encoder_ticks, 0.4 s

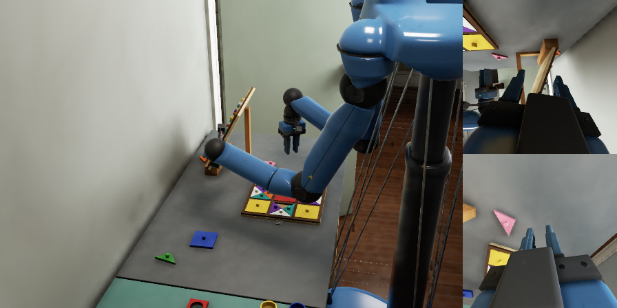R joints 27 -9 120 0 -110 28, 345 -353 864, 2 -2 -100, -82 -58 -1, 25. L joints -18 17 87 46 -74 101, 561 -101 944, 20 -79 -58, 96 4 28, 60. Torso joints 706. Base. Camera 60 1459 1858, 25 -84 -48, -97 -26 -4
2358,1951,3412,2046,799,2361,25,1844,2241,3036,2568,1210,3201,60,706,0,0,2048

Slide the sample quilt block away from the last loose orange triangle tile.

2461,1982,3382,2050,782,2260,25,1817,2253,3001,2592,1308,3070,60,706,0,0,2048
